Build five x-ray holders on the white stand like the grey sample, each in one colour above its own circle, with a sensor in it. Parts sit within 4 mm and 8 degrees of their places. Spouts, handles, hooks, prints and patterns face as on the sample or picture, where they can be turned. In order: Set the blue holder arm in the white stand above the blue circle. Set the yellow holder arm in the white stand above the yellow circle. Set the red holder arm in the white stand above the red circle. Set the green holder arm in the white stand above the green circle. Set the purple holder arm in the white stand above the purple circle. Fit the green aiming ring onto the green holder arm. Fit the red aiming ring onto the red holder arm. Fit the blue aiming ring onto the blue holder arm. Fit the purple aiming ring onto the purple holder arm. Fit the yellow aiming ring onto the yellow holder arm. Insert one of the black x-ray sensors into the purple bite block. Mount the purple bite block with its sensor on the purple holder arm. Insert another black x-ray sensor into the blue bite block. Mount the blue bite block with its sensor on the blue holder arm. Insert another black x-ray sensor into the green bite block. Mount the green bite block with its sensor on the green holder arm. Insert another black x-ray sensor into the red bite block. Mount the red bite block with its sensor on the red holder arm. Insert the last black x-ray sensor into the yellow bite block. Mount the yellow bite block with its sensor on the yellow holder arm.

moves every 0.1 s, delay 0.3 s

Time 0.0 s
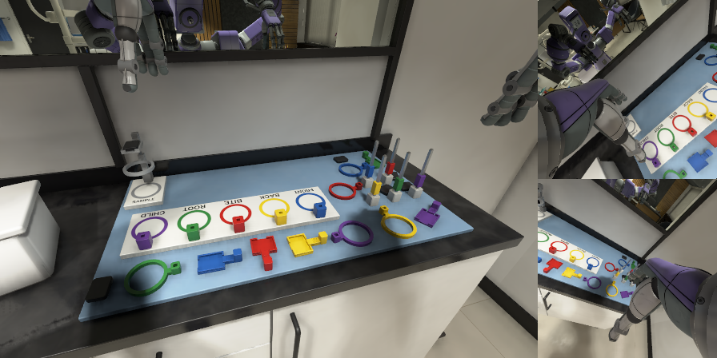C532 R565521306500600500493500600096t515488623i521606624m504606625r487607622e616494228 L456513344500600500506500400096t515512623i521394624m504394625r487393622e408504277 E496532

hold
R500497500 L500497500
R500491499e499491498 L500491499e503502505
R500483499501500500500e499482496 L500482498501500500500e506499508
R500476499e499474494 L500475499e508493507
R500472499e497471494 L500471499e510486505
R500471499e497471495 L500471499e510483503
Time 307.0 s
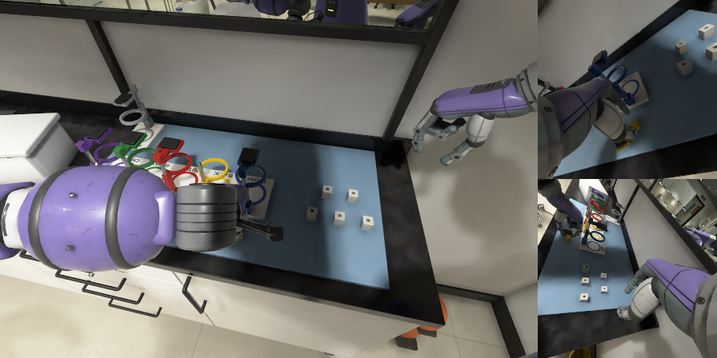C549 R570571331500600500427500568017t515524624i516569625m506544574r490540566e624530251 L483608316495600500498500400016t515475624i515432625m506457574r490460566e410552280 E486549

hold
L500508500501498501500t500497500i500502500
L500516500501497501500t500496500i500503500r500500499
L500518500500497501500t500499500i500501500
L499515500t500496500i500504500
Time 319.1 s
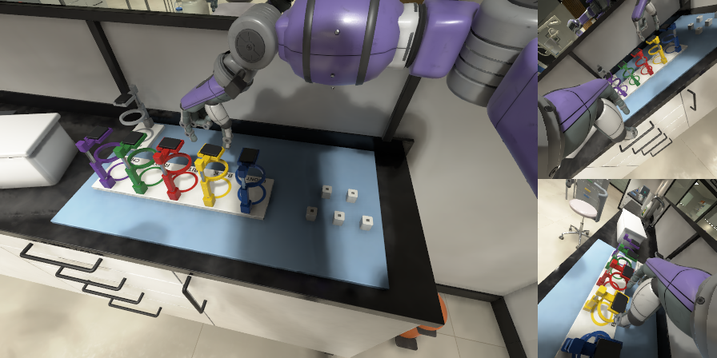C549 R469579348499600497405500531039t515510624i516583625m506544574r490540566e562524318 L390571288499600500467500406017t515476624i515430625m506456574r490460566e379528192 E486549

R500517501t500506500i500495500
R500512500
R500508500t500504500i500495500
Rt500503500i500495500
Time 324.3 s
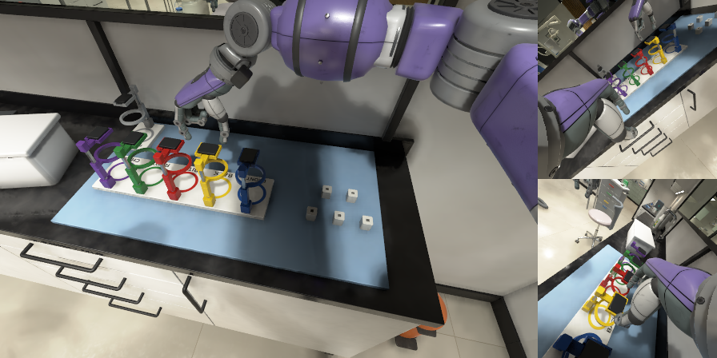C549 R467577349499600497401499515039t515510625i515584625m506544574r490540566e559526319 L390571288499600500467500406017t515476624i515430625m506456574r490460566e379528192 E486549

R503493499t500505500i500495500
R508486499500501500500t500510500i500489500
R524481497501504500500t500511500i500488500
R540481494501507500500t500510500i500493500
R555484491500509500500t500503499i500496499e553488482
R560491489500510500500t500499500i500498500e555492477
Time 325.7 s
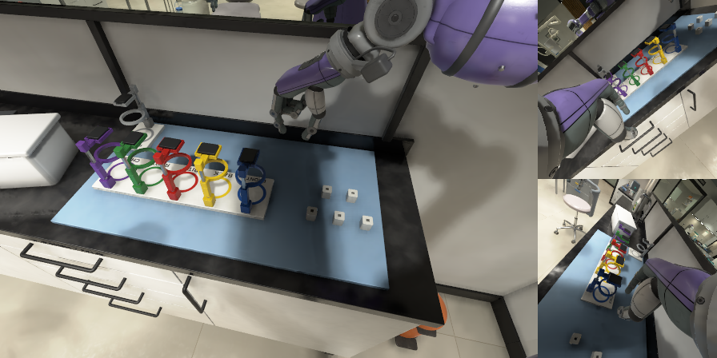C549 R517568341499600500410499543017t515524624i515568625m506544574r490540566e606523292 L390571288499600500467500406017t515476624i515430625m506456574r490460566e379528192 E486549

R563504489500510499500
R561504489500510499500
R558504490500510499500t500499500
R553503491500509499500
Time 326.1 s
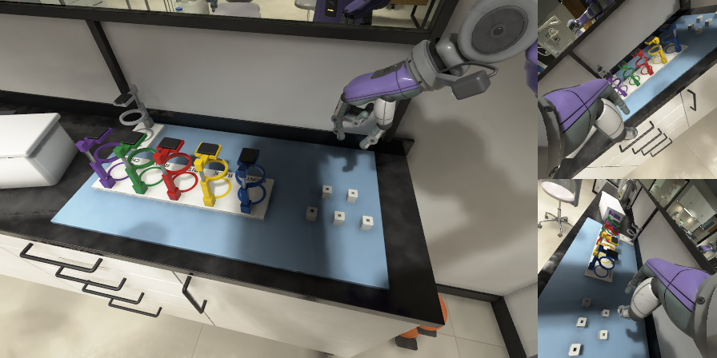C549 R543569336499600500417499556016t515525624i515569625m507544575r490540566e619527271 L390571288499600500467500406017t515476624i515430625m506456574r490460566e379528192 E486549

R541503493499507499500e507508470
R525502496500504500500e502505483
R511501499500502500500e501503493
hold
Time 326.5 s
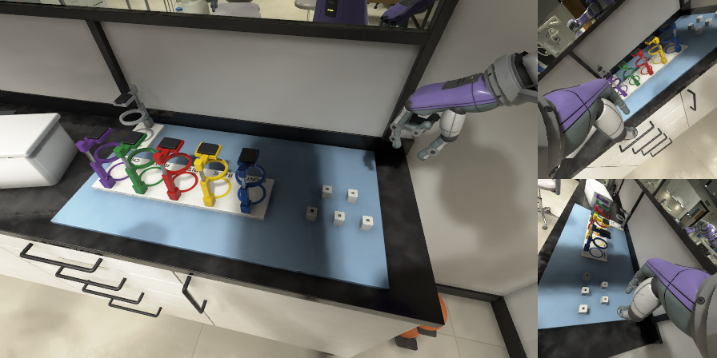C549 R566571332500600501426499567017t515524624i515569625m507544575r490540566e624530253 L390571288499600500467500406017t515476624i515430625m506456574r490460566e379528192 E486549

R500499500
hold
hold
hold
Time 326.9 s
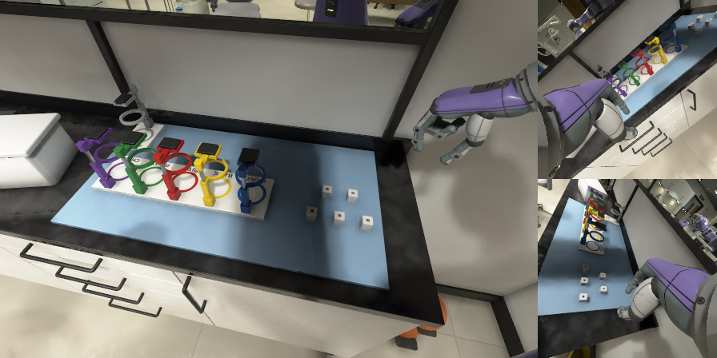C549 R570571331500600501427500569017t515524624i515569625m507544575r490540566e624530251 L390571288499600500467500406017t515476624i515430625m506456574r490460566e379528192 E486549

hold
hold
hold
hold
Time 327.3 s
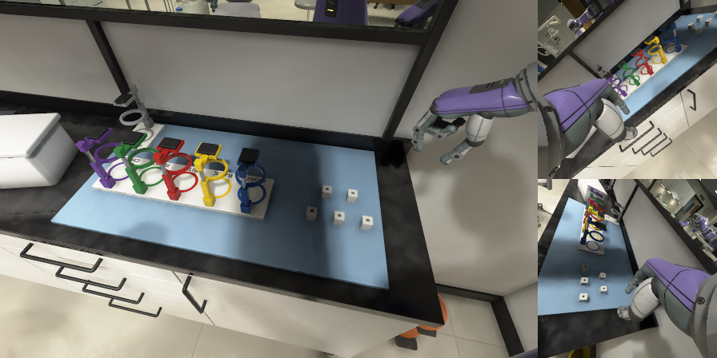C549 R570571331500600500427500569017t515524624i515569625m507544575r490540566e624530251 L390571288499600500467500406017t515476624i515430625m506456574r490460566e379528192 E486549

hold
hold
hold
hold
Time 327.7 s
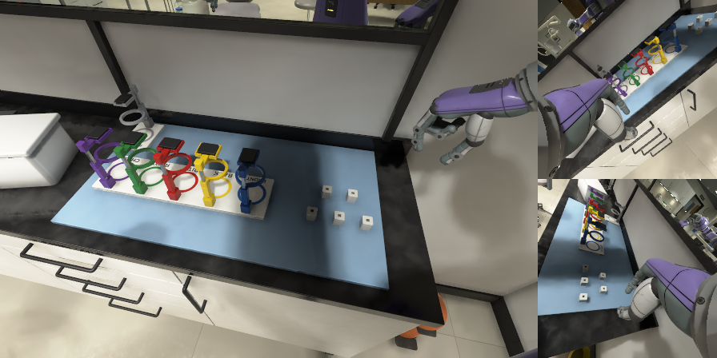C549 R570571331500600500427500569017t515524624i515569625m507544575r490540566e624530251 L390571288499600500467500406017t515476624i515430625m506456574r490460566e379528192 E486549

done
